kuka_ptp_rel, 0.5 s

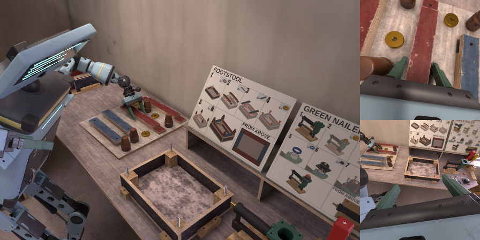R joints 57 78 41 134 -55 90 -3, 293 -303 464, 59 59 -56, 80 -53 28, 110. L joints 120 107 -120 103 -59 43 -69, 360 531 31, 44 -41 -80, -69 -73 0, 65. Torso joints 403. Base. Camera 713 -876 923, -7 84 -54, 100 8 -1

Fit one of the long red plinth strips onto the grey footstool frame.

L: PTP_REL {A1 0.02, A2 -0.05, A3 -0.08, A4 -0.08, A5 0.10, A6 -0.04, A7 -0.13}
L: GRIP(40.8)
